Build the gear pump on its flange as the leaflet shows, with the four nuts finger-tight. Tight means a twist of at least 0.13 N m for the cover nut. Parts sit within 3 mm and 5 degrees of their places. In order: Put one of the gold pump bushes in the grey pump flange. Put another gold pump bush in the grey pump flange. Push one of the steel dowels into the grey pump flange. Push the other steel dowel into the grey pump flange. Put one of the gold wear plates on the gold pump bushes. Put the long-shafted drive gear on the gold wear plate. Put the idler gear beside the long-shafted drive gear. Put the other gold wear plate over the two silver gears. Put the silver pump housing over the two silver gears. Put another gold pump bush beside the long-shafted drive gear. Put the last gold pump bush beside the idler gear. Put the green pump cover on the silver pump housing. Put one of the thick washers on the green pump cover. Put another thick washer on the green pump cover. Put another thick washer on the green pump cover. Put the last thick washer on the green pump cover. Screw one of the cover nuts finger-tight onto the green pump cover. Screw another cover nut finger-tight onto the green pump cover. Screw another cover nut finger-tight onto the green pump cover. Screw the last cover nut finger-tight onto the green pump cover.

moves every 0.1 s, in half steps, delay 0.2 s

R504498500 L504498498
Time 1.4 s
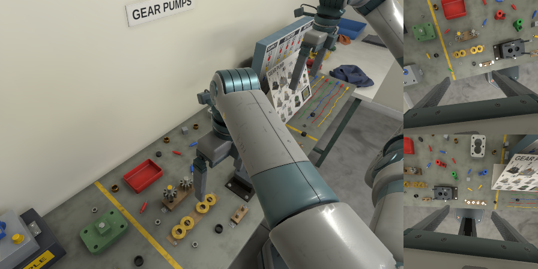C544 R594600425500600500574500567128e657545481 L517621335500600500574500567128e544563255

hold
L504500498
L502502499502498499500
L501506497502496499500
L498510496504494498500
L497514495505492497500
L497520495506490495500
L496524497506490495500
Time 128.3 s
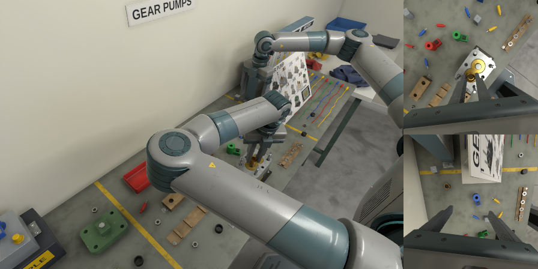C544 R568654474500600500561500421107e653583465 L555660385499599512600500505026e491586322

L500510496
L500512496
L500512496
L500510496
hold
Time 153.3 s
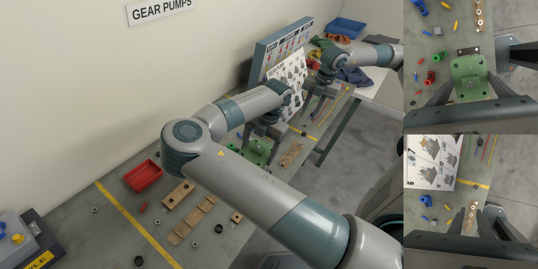C544 R625654443500600500580500440034e708591457 L558658389500600500574500433096e496587331

L501508497
L500508496
L500508496
L501508497
L501508497
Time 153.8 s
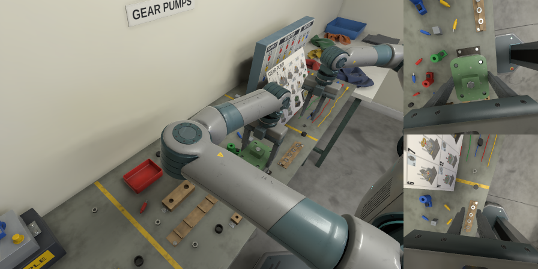C544 R625654443500600500580500440034e708591457 L558661389500600500574500433096e496588331

L501508497
L501506497
L501506497
hold
hold
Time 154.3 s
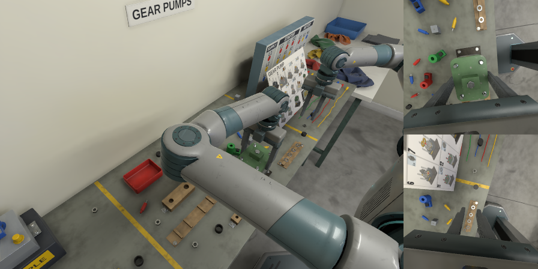C544 R625654443500600500580500440034e708591457 L558664389500600500574500433096e496591331

hold
L501492497
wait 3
L501498497500500500512
hold
hold
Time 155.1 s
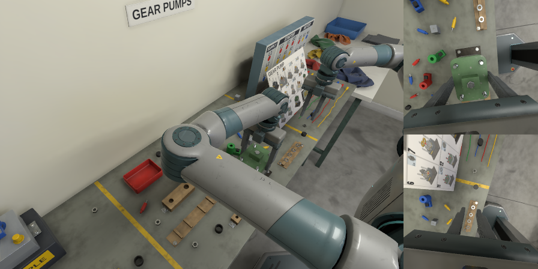C544 R625654443500600500580500440034e708591457 L558665389500600500574500433098e496591331

hold
hold
hold
hold
R492506484 L500478496
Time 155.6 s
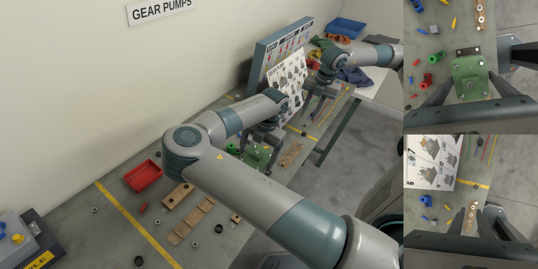C544 R625654443500600500580500440034e708591457 L558665389500600500574500433108e496591332

R481514469 L498454496
R466530447 L498428496
R454540431 L497414493500498500500
R446552419 L483418477500486500500
R441556413e391508531 L465430459500474500500
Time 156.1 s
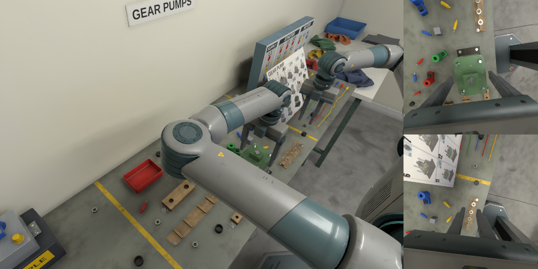C544 R620659436500600500580500440034e701591460 L558655389500600500574500433108e496585330

R441560413e382510527 L447454439500464500500
R442564415 L436472424500458500500
R447570421 L430486418500454500500
R455572428 L429492416500452500500e455494395
R469566448 L429496416499452498500e460496391
